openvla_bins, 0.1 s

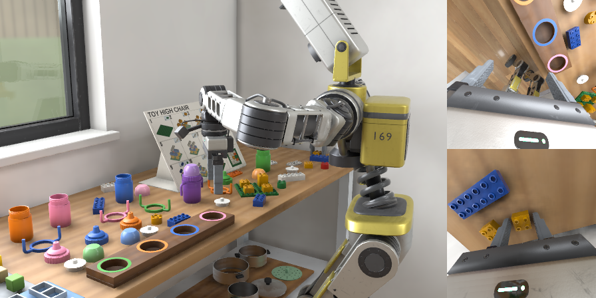R 410 18 2214, 0 97 23, -74 -15 65, 46. L -21 81 1270, 1 97 23, -15 -23 96, 110. Base. Camera 545, 0 -97 -23

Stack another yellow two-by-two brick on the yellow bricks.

128 128 128 128 128 128 14 128 128 128 128 128 128 255 128 128 128
